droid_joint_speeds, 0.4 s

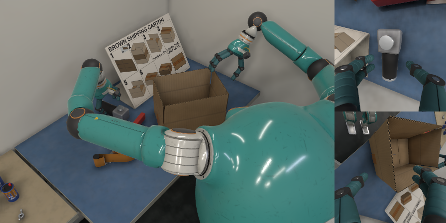R joints 68 45 -32 88 96 -95 -34, 493 -101 1028, -9 53 -85, 10 85 52, 100, tips 0 -59 145, 12 58 147, -12 58 147. L joints 65 63 -52 68 88 -76 -32, 581 370 894, 17 -19 -97, -65 71 -26, 70, tips 0 44 146, 12 -43 146, -12 -43 146. Torso joints 482. Base. Camera -433 412 1786, 70 -20 -69, -28 -96 0

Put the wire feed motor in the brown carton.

[0.00, 0.00, 0.00, 0.00, 0.00, 0.00, 0.00, 0.20, 0.000, 0.000, 0.000, 0.000, 0.000, 0.000, 0.000, 0.000, 0.000, -0.07, -0.18, -0.03, -0.18, -0.09, 0.14, -0.05, 0.45, 0.000, 0.000, 0.000, 0.000, 0.000, 0.000, 0.000, 0.000, 0.000, 0.000, 0.000, 0.000, 0.000]
